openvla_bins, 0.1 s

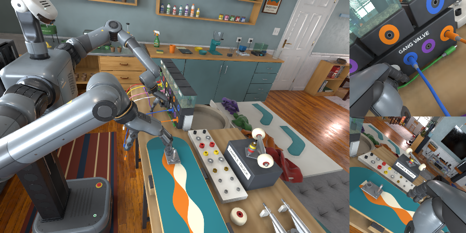R -83 90 555, -12 82 56, 97 -2 24, 96, tips 17 -13 122, 29 106 123, 6 107 125, -18 107 121. L -88 -38 1137, -17 86 47, -94 -1 -33, 69, tips 17 12 122, 29 -102 125, 6 -44 75, -13 -40 67. Base. Camera 1570, 12 -82 -56

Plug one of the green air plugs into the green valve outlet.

128 128 128 128 128 128 255 128 128 128 128 128 128 128 128 128 128 128 128 128 129 128 128 128 128 192 128 128 128 128 127 128 128 128 128 128 128 128 128 128 128
